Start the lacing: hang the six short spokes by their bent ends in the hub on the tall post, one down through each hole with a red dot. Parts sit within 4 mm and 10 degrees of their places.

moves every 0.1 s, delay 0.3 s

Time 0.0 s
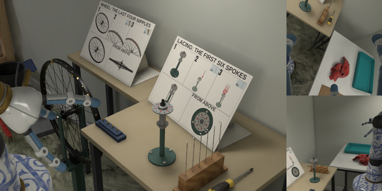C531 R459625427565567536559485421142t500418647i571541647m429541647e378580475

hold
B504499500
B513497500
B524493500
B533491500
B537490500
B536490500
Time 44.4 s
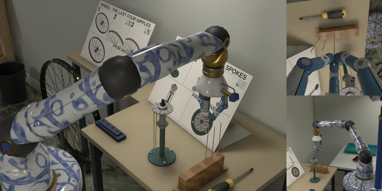C531 R547677509500600500400500494000t500491646i507504647m493504647e485612456

R484459514500547501500
R480463519500549501500
R476468523500550500500
R474473526501550500500
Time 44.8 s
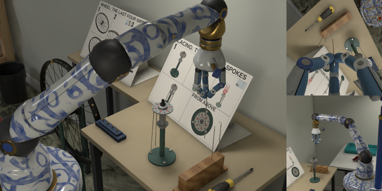C531 R543656513500600500414500551000t500491646i507504647m493504647e480605462

R471478528501548501500
R470483528501544501500e485489515
R472488527500538501500e487491513
R475492524500532501500e488492512
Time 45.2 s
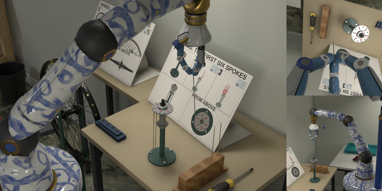C531 R534644521501600500462500592000t500491646i507504647m493504647e472596471

R480496519501524501500e490494509
R485499514501517500500e493496505
R490500509500510500500
R494500506500504501500
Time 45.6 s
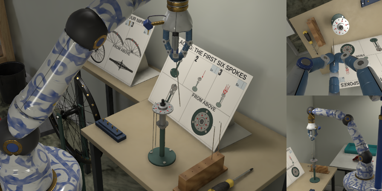C531 R522638534500600500522500597000t500491646i507504647m493504647e466592477

hold
hold
hold
hold
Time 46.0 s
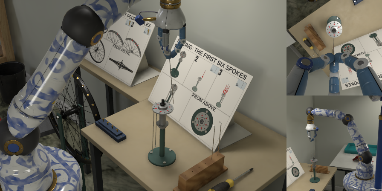C531 R518638537500600500534500594000t500491646i507504647m493504647e464591478

hold
hold
R499501500500501500500
R498502501
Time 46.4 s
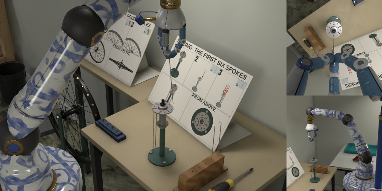C531 R518638538500600500534500594000t500491646i507504647m493504647e464591478

R498503501
R498503501
R498504500
R498505500
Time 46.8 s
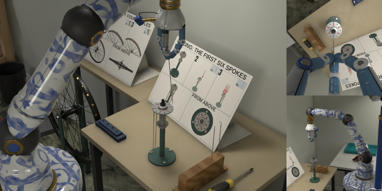C531 R517639538500600500535500594000t500491646i507504647m493504647e464591478

hold
hold
hold
R500501501
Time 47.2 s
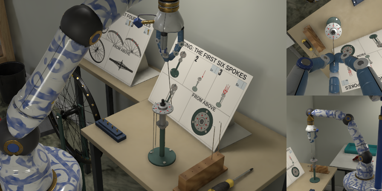C531 R517641538500600500535500594000t500491646i507504647m493504647e463590478

R500502501
R500504501
R500505500
hold
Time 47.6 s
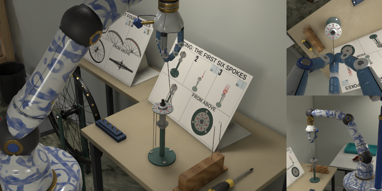C531 R516641538500600500535500594000t500491646i507504647m493504647e463590478

hold
hold
R502514500
R503529500
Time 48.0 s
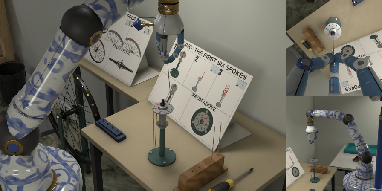C531 R516643538500600500535500594000t500491646i507504647m493504647e463590478

R505542499
R505548499
R506551499
R506551500
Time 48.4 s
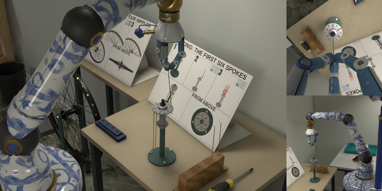C531 R517649538500600500535500594000t500491646i507504647m493504647e464591477

R505545500501501499500e513510498
R503537500e512509498
R502526499
R502517499
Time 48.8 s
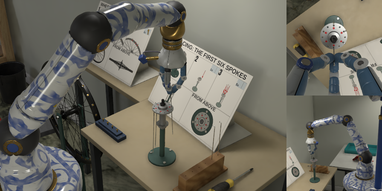C531 R520673538499600500535501594000t500491646i507504647m493504647e468594476

R501509500
hold
hold
hold
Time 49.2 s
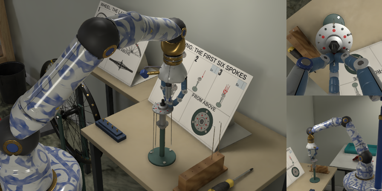C531 R521683538500600500536500593000t500491646i507504647m493504647e472597476

Ri499499500m501500500
Rt500501500i499500500m501500500
Rt500499500i501501500m499500500
Rt500498500i502501500m498501500
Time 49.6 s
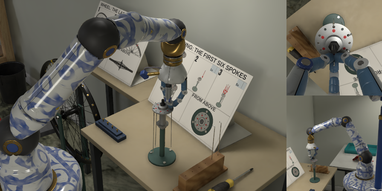C531 R521683538500600500536500593000t500491646i507504647m493504647e472597476

Rt500497500m497501500
Rt500497500i503501500m497502500
Rt500493500i507504500m493504500
hold
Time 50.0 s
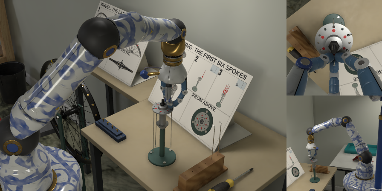C531 R521683538500600500536500593003t500490646i508505647m492504647e472597476

Ri504503500
hold
R500493500
R500481500
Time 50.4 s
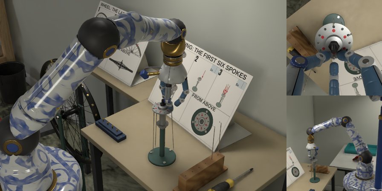C531 R521683538500600500536500593017t500483646i514508647m486508647e472597476

R506474494
R518475486
R531484478
R539497473
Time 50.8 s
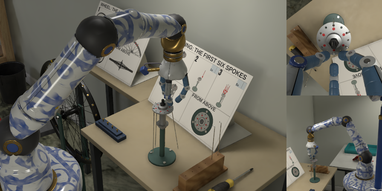C531 R521680538500600500536499593019t500482646i515509647m485508647e471596476

R543506470499499500500
R544509468
R540514471e521523492
R535521474
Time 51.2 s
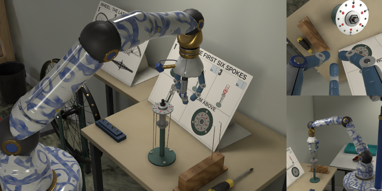C531 R532673530500600501536499593019t500482646i515509647m485508647e474598473

R526527481
R513529491
R504526497500499499500
R501520500
